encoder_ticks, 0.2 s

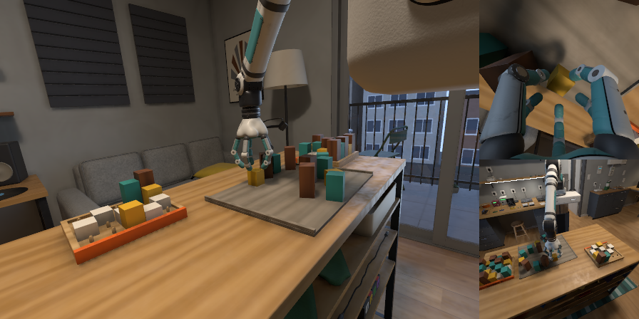R joints 14 61 71 0 47 -97, 694 -162 78, 0 0 -100, 13 99 0, 62, tips 0 -39 146, 37 -12 146, 23 32 146, -23 31 146, -37 -12 146. Torso joints 830. Base. Camera 122 285 257, 81 -55 -22, -58 -81 -8
2213,2747,2861,2051,2581,939,62,0,-39,146,37,-12,146,23,32,146,-23,31,146,-37,-12,146,830,0,0,2048

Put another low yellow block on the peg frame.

2213,2762,2855,2051,2573,938,56,0,-34,146,33,-11,146,21,28,146,-20,28,146,-33,-11,146,830,0,0,2048
